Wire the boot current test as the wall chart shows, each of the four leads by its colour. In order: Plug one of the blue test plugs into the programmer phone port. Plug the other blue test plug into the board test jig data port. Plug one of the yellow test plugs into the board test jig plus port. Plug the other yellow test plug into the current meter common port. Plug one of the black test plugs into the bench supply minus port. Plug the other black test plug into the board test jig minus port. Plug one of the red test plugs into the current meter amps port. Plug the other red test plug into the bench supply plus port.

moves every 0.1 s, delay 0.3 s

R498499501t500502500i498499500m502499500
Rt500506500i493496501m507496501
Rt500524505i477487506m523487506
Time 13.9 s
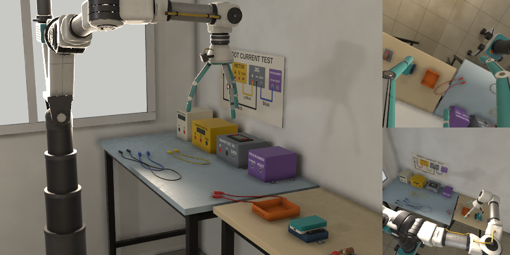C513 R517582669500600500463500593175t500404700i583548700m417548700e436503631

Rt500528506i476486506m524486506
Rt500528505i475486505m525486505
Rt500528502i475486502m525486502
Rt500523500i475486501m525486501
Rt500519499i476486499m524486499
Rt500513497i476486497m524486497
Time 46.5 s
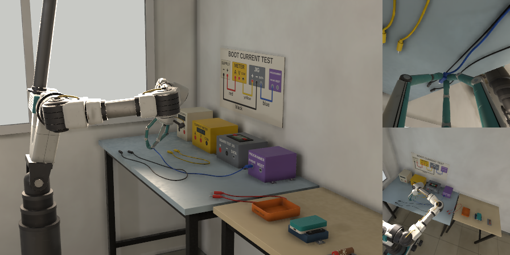C513 R454655843461588526426487434002t500485697i503502699m497502699e470584730

R547486466501543474500t500526490i463479477m537478477
R543492471499541471500t500530487i459476472m541476472
R539498475496539468500t500526490i463479477m537478477
R535504479493537465500t500529487i459476472m541476472
R534507482490536463500t500533485i455474468m545474468
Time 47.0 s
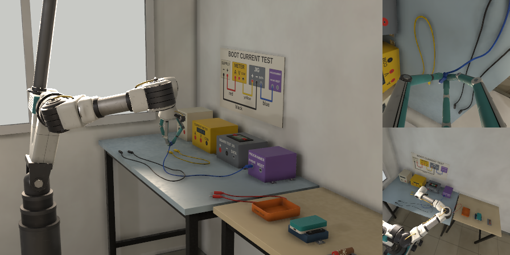C513 R477649829510591540403518484002t500485697i503502699m497502699e465574709

R534510484487536463500t500535484i453473466m547472466
R534512485485535463500
R535512486482535464500
R537513485480534465500e496519596
R538514486478534467500e491528594
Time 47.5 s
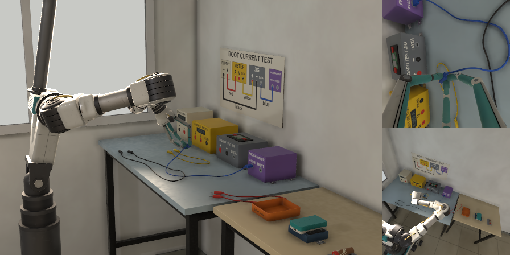C513 R495651818563577511423559524002t500486697i503502699m497502699e468572728

R539515488477532470500
R538516493480527476500
R536516498484520483500
R530513503490512490500
R522510505
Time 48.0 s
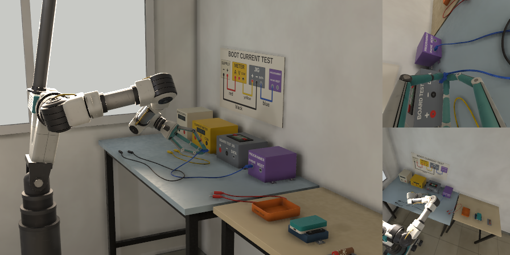C513 R511655809583540460469591527002t500486697i503502699m497502699e465582762

R513506505
R506503503499500499500t500528488i460477474m540476473
Rt500523491i465480479m535479478
hold
R499499500
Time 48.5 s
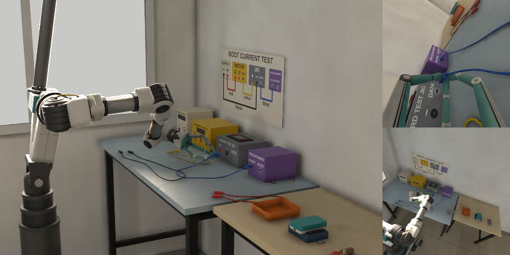C513 R522659809579525445483597520002t500486697i503502699m497502699e463590772

hold
R500500501
R506503504499500499500
R513506508
R521511513498499498500
R526512515497499498500
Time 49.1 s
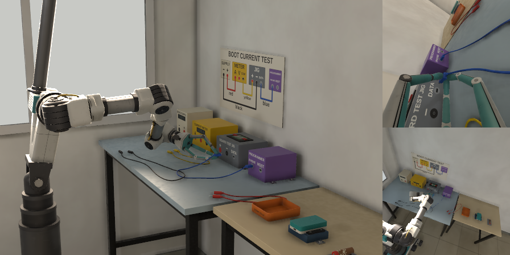C513 R523659809580524445484597519002t500485697i503502699m497502699e462591772

R525510514
R520505511499499498500e493513514
R512501507t500527489i461477475m539477475
R506499504500499499500t500524491i465480479m535479478
hold
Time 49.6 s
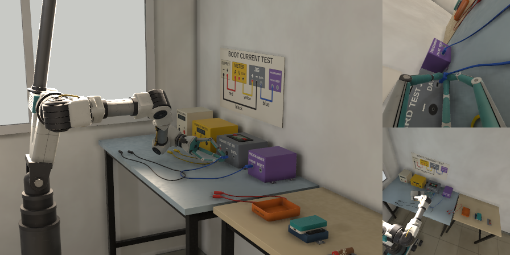C513 R532663814580521444486598516002t500485697i503502699m497502699e460598778

R500499501500499500500
hold
hold
R501499499
R503500499
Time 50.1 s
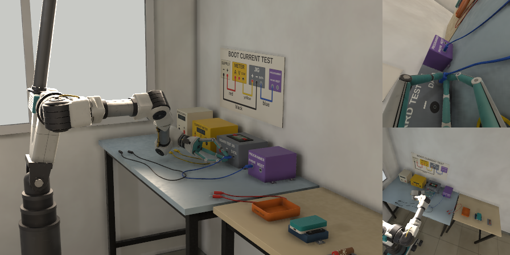C513 R534664815581521445486598516002t500485697i503502699m497502699e459598779

R504500499
R504501500
R503500501
R503499501
R503499502t500526490i463479477m537478477
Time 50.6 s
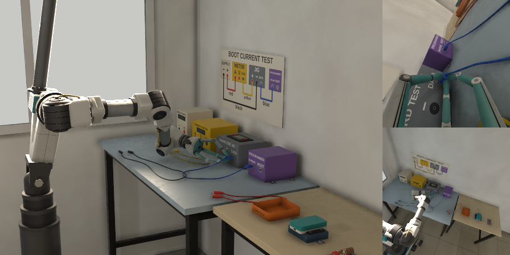C513 R535664815581521445486598516002t500485697i503502699m497502699e459598779

R503499502t500529487i459476472m541476472
R504499503t500533485i455474468m545473468
Rt500535484i453473466m547472466
R504499502
hold
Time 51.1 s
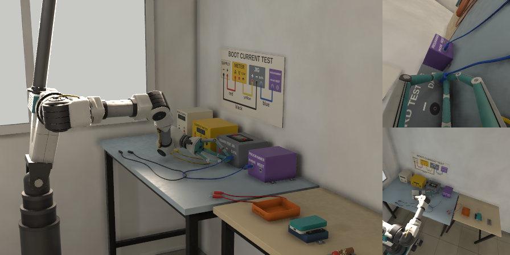C513 R536664815581521445486598516002t500486697i504502699m497502699e459599779

hold
hold
R503499502502500501500
R504498502
R506499503500500500500
R507500503496500498500t500534485e496514504
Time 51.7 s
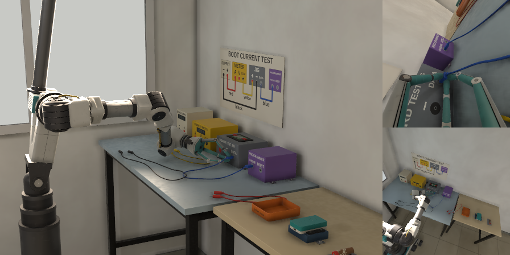C513 R536664815581521445486598516002t500486697i504502699m497502699e459599780

R508500504497499499500e498516503
R508499503499499500500e501513498
R506498502
R507499502
Rt500534484
